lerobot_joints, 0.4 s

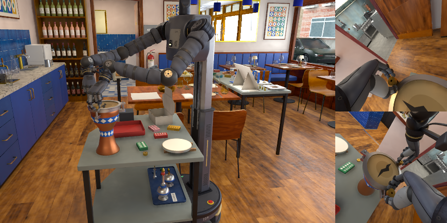R joints 61 17 -66 55 89 -63 -57, 622 -44 296, 0 0 -100, 14 99 0, 19, tips 17 29 124, 24 62 124, 6 65 125, -9 41 58, -22 41 52. L joints 43 10 -43 75 1 -87 66, 652 132 297, 1 -1 -100, -86 -52 0, 22, tips 14 -27 125, 24 -65 125, 6 -64 125, -10 -40 58, -21 -41 53. Torso joints 929. Base. Camera 921 1419 666, -45 -84 -30, -88 47 0
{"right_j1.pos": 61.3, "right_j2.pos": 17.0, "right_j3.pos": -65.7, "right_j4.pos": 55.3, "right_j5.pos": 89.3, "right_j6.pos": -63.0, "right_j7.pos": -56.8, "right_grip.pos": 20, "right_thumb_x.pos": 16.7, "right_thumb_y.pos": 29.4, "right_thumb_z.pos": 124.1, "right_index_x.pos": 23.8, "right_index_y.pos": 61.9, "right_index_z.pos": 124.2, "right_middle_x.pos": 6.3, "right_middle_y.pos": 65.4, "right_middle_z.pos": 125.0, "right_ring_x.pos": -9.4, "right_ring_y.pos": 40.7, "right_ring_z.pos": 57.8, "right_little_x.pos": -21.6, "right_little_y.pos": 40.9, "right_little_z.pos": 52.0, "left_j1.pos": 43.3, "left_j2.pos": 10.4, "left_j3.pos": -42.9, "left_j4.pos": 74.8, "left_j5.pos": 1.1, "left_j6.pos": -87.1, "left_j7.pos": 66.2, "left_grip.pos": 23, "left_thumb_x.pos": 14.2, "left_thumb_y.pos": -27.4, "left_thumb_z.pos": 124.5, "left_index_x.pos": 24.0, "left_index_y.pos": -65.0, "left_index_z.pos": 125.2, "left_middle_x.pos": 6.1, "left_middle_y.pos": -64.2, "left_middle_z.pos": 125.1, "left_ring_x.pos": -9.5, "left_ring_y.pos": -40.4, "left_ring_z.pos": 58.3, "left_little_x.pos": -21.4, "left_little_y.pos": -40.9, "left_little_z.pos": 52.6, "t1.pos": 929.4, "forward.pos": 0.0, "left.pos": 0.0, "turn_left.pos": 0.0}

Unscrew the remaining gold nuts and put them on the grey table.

{"right_j1.pos": 60.0, "right_j2.pos": 19.7, "right_j3.pos": -66.5, "right_j4.pos": 61.9, "right_j5.pos": 83.6, "right_j6.pos": -57.5, "right_j7.pos": -42.5, "right_grip.pos": 27, "right_thumb_x.pos": 16.6, "right_thumb_y.pos": 26.7, "right_thumb_z.pos": 123.4, "right_index_x.pos": 23.7, "right_index_y.pos": 66.4, "right_index_z.pos": 124.4, "right_middle_x.pos": 6.3, "right_middle_y.pos": 68.4, "right_middle_z.pos": 125.0, "right_ring_x.pos": -9.4, "right_ring_y.pos": 39.9, "right_ring_z.pos": 58.7, "right_little_x.pos": -21.5, "right_little_y.pos": 41.0, "right_little_z.pos": 53.1, "left_j1.pos": 44.0, "left_j2.pos": 8.9, "left_j3.pos": -43.3, "left_j4.pos": 73.0, "left_j5.pos": -0.8, "left_j6.pos": -89.4, "left_j7.pos": 69.6, "left_grip.pos": 32, "left_thumb_x.pos": 14.8, "left_thumb_y.pos": -23.7, "left_thumb_z.pos": 124.7, "left_index_x.pos": 23.9, "left_index_y.pos": -70.7, "left_index_z.pos": 126.0, "left_middle_x.pos": 6.1, "left_middle_y.pos": -67.7, "left_middle_z.pos": 125.4, "left_ring_x.pos": -9.0, "left_ring_y.pos": -39.5, "left_ring_z.pos": 58.9, "left_little_x.pos": -21.4, "left_little_y.pos": -40.5, "left_little_z.pos": 53.4, "t1.pos": 929.8, "forward.pos": 0.0, "left.pos": 0.0, "turn_left.pos": 0.0}
